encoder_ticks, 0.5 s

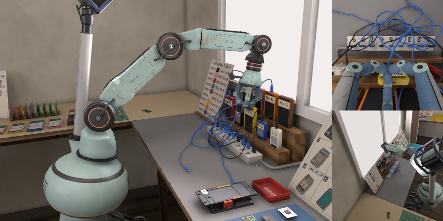R joints 18 33 55 0 95 -73, 510 -176 166, -22 2 -97, 56 82 -12, 1, tips 0 -9 132, 8 5 132, -6 3 130. Torso joints 177. Base. Camera -208 -1157 515, 34 89 -29, 93 -37 -4
2255,2418,2675,2050,3125,1217,1,0,-9,132,8,5,132,-6,3,130,177,0,0,2048

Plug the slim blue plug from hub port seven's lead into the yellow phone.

2274,2283,2885,2113,2831,1185,0,0,-4,129,1,1,127,-2,1,128,177,0,0,2048
